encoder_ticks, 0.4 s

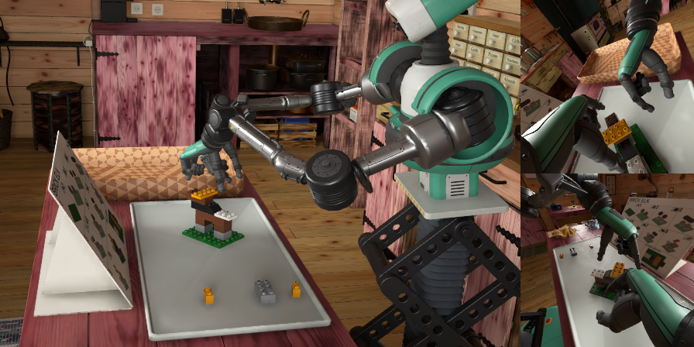R joints 57 53 -53 81 116 -75 -24, 486 -194 133, -48 38 -79, 64 77 -2, 17, tips 15 24 125, 16 70 126, 6 43 74, -10 40 66, -21 39 60. L joints 69 10 -62 77 56 -65 14, 561 -106 145, -9 -9 -99, -72 70 0, 71, tips 15 12 123, 15 -105 124, 7 -44 74, -10 -40 66, -21 -39 59. Torso joints 246. Base. Camera 556 1507 711, -8 -95 -32, -100 7 4
2699,2655,1446,2964,3366,1198,1770,17,15,24,125,16,70,126,6,43,74,-10,40,66,-21,39,60,2830,2167,1345,2921,2683,1307,2205,71,15,12,123,15,-105,124,7,-44,74,-10,-40,66,-21,-39,59,246,0,0,2048

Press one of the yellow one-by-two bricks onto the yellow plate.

2664,2685,1436,3121,3314,1338,1923,18,15,25,125,16,70,126,6,44,75,-10,40,66,-21,39,60,2769,2293,1393,3053,2674,1311,2280,44,15,-8,124,15,-86,125,7,-44,73,-10,-41,66,-21,-39,59,246,0,0,2048
